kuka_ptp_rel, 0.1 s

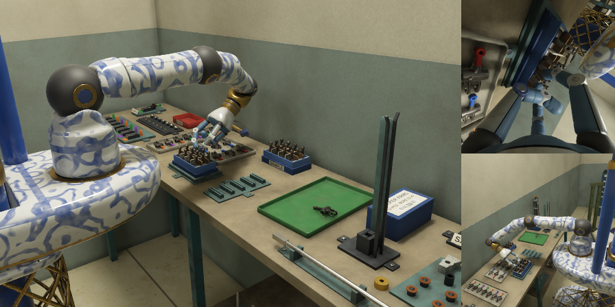R joints -3 85 45 46 -25 105 -145, 461 195 61, -76 -4 -65, -65 2 76, 24, tips 0 27 98, 14 8 145, -14 8 143. Torso joints 523. Base. Camera -178 -898 539, 53 77 -37, 81 -58 -4

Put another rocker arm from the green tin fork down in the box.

PTP_REL {A1 1.13, A2 -2.99, A3 0.04, A4 4.08, A5 -0.61, A6 -2.97, A7 1.18}
GRIP(31.4)
SET_index({index_x -1.2, index_y -0.4, index_z -0.3})
